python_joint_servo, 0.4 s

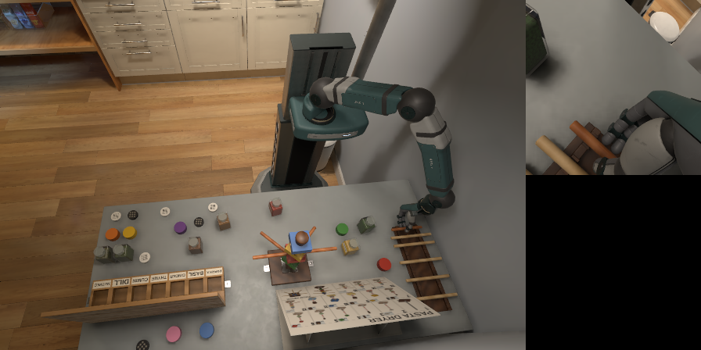R joints -39 56 87 43 -143, 502 318 26, 54 -3 -84, -84 -6 -54, 17, tips 15 31 124, 21 63 125, 4 62 125. Torso joints 696. Base. Camera 849 -337 1115, -51 8 -86, 10 99 3
arm.servo_j([-0.683, 0.971, 1.515, 0.746, -2.489])
arm.gripper.move(0.017)
arm.move_thumb(0.015, 0.031, 0.124)
arm.move_index(0.021, 0.063, 0.125)
arm.move_middle(0.004, 0.062, 0.125)
torso.move(0.696)
base.move(0.000, 0.000, 0.000)

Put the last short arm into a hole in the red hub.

arm.servo_j([-0.682, 0.976, 1.512, 0.744, -2.488])
arm.gripper.move(0.008)
arm.move_thumb(0.015, 0.036, 0.124)
arm.move_index(0.021, 0.058, 0.125)
arm.move_middle(0.004, 0.058, 0.125)
